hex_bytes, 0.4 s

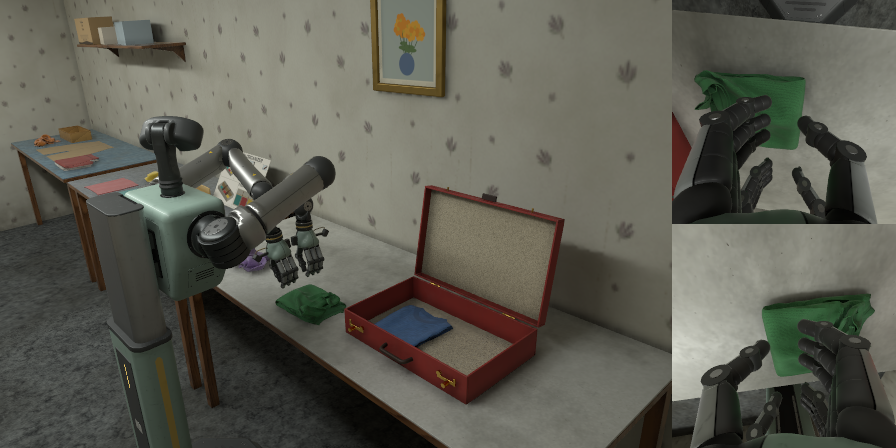R -148 849 1755, 2 99 -13, 65 -11 -76, 32, tips 0 -26 145, 23 24 147, 0 24 147, -23 24 147. L -228 848 1681, 13 99 -4, -64 11 76, 31, tips 0 25 145, 23 -23 147, 0 -23 147, -23 -23 147. Base. Camera 949, -2 36 93, 100 6 0

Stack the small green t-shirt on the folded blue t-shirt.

81C72195A69E7F97FDC9780080A8088008058078008048078008058078278C09669577D87E6C598007F77FF80081380080081980080081C800800800800
